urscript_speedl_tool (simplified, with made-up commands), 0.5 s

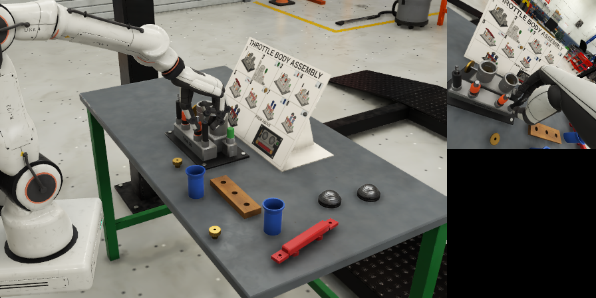R -56 640 1335, 4 100 2, 94 -5 35, 25, tips 21 43 177, 34 90 178, 8 89 178, -14 58 92, -31 56 84. Base. Camera 764, 0 48 88, 100 0 0

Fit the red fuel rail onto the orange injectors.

speedl(in_tool([-0.022, 0.010, -0.087, 0.00, 0.00, 0.06]), a=5)
rq_move(184)
set_thumb([0.000, -0.012, 0.000])
set_index([0.000, 0.013, 0.000])
set_middle([0.002, 0.015, 0.000])
set_ring([0.000, 0.000, 0.000])
set_little([0.000, 0.000, 0.000])
set_base([0.000, 0.000, 0.000])
